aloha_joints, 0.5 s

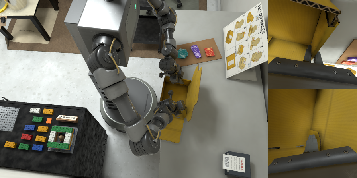R joints 51 47 -109 107 -3 -40 -5, 453 -215 854, 49 30 -82, 75 34 57, 0. L joints 33 8 -85 92 -13 -83 -84, 432 -26 848, 53 -2 -85, 3 100 0, 9. Torso joints 905. Base. Camera 330 -662 2101, -14 39 -91, 98 19 -7
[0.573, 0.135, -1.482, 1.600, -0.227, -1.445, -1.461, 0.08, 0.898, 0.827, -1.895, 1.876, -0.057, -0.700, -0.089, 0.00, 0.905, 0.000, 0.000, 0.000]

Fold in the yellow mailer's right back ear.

[0.572, 0.137, -1.480, 1.601, -0.230, -1.439, -1.464, 0.00, 0.916, 1.096, -1.853, 1.984, -0.111, -0.347, 0.124, 0.00, 0.905, 0.000, 0.000, 0.000]
